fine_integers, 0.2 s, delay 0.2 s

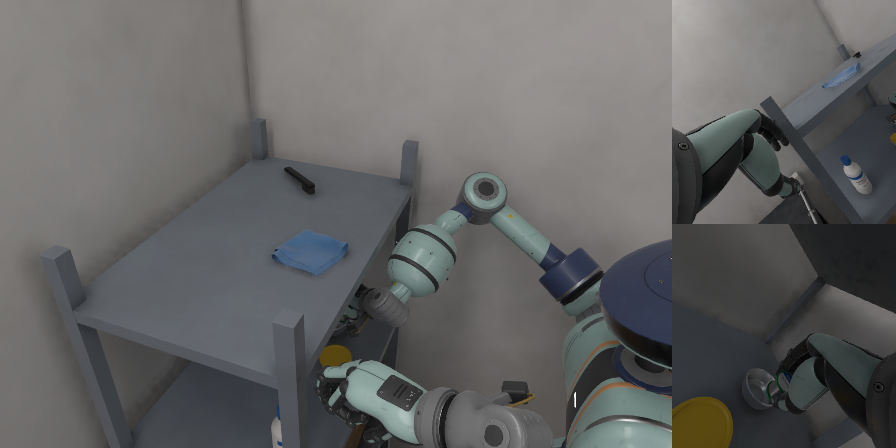R 601 -198 109, 26 -31 -92, 75 -53 39, 23, tips 15 26 124, 24 64 125, 7 65 125, -10 43 56. L 414 272 389, 45 -12 -88, -85 23 -47, 53, tips 15 -13 125, 24 -80 125, 6 -81 125, -10 -40 66. Camera 284 659 911, 31 -79 -52, -93 -37 0
60133,-19802,10916,24436,12339,1282,2299,1501,2649,12444,2356,6367,12516,651,6529,12473,-1029,4323,5588,41387,27235,38870,-17035,22123,-5486,5278,1493,-1298,12475,2400,-8043,12535,593,-8108,12509,-1031,-4007,6579

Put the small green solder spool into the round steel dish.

64576,-23530,8738,24781,10581,2148,813,1586,4369,12015,2244,5569,12229,636,5739,12177,-1027,4331,5590,41386,27230,38816,-17037,22126,-5477,5312,1506,-1275,12474,2398,-8046,12534,590,-8114,12505,-1034,-4039,6544
